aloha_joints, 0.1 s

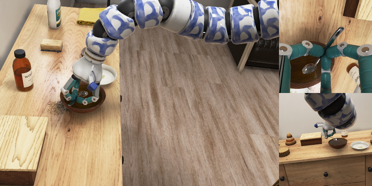R joints -51 5 16 24 36 -29 30, 583 238 91, 15 34 -93, 89 36 28, 6, tips 0 -12 132, 8 6 131, -8 6 131. Torso joints 823. Camera 56 654 688, 44 -63 -64, -75 -65 13
[-0.891, 0.081, 0.272, 0.416, 0.634, -0.508, 0.526, 0.04, 0.000, -0.012, 0.132, 0.008, 0.006, 0.131, -0.008, 0.006, 0.131, 0.823]

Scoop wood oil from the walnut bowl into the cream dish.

[-0.842, 0.077, 0.250, 0.398, 0.701, -0.470, 0.452, 0.02, 0.000, -0.012, 0.131, 0.007, 0.005, 0.131, -0.008, 0.005, 0.131, 0.823]
